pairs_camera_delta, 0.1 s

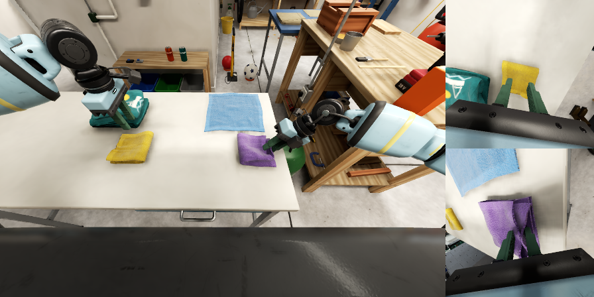R 171 -1 549, -57 48 67, 82 33 46, 22. L -296 -86 462, 0 55 84, 1 84 -55, 32. Base. Head 0 55. Camera 1303, 0 -57 -82

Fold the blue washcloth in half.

R: position x=+2 y=+0 z=-4 rotation rx=+0.0 ry=+0.6 rz=-0.4 grip=+2 | L: position x=+0 y=+0 z=+0
